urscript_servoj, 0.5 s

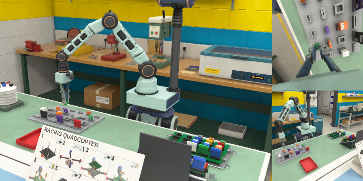R joints 55 32 -4 100 3 48 -151, 302 -424 78, 1 1 -100, 100 1 1, 13. Torso joints 372. Base. Camera 1628 828 744, -83 -47 -32, -50 87 2
servoj([0.9566, 0.5639, -0.0618, 1.7427, 0.0541, 0.8384, -2.6307])
rq_move(231)
set_torso([0.372])
set_base([0.000, 0.000, 0.0000])

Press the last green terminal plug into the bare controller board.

servoj([0.7552, 0.4049, -0.0342, 1.9649, 0.0214, 0.7803, -2.3882])
rq_move(255)
